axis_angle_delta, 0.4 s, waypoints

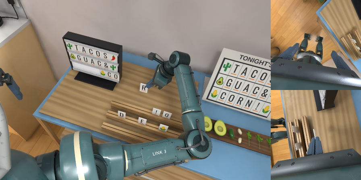R 364 -528 191, 25 37 -90, 82 -57 0, 1. L 289 -7 380, 0 0 -100, 0 -100 0, 110. Base. Camera -98 -272 832, 56 -23 -80, -30 -95 7

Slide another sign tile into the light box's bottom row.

right position: 11.8 4.7 -5.2; rotation: 0.12 -0.73 -0.67 0.7; gripper: 0.0
left position: 0.0 0.0 0.0
base: 0.0 0.0 0.0
